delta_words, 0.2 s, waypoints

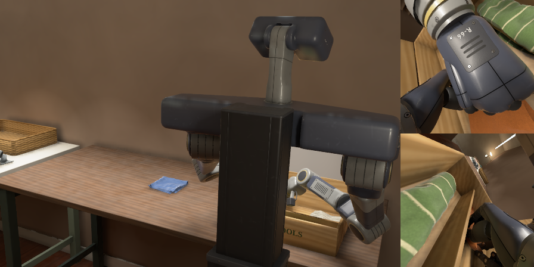R 272 692 1484, -7 93 36, -90 -22 38, 0, tips 13 39 125, 19 51 125, 7 43 69, -10 40 61, -21 40 55. L 328 693 1540, -22 94 25, -86 -31 40, 0, tips 16 -35 126, 18 -51 126, 6 -45 63, -10 -43 56, -22 -42 51. Base. Camera 1538, 1 25 97, 100 -2 0

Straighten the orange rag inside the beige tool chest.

R right 0 tipaway 0t504522492i501482492m500500497r500501497l500499499 L down 1 away 1 open 1t501477492i501519492m500500500r500500500l501501501 B500500500
